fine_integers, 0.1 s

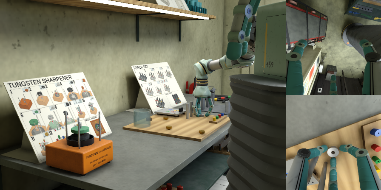R 18 -813 27, 0 0 -100, 2 100 0, 38, tips 0 -26 147, 24 14 147, -23 14 147. L 346 356 387, 0 0 -100, 0 -100 0, 142, tips 0 82 147, 71 -41 147, -71 -41 147. Base. Camera 604 796 397, -17 -97 -16, -99 17 0
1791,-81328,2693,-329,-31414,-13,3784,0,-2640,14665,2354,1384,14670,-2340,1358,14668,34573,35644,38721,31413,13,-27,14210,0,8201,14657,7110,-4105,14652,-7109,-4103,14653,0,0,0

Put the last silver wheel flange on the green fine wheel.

1790,-81348,2662,-327,-31414,-4,1316,0,-1908,14656,1739,1030,14651,-1743,998,14649,34568,35653,38717,31405,12,-39,14210,0,8202,14656,7110,-4105,14652,-7110,-4104,14652,-3,13,3
